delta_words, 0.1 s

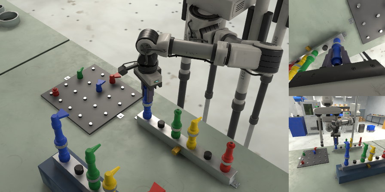R 12 830 907, 0 100 -1, -50 1 87, 24. Base. Camera 966, 0 67 74, 100 0 0

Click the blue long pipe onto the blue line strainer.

R up 3 away 2 tipright 1 open 17 B500500500
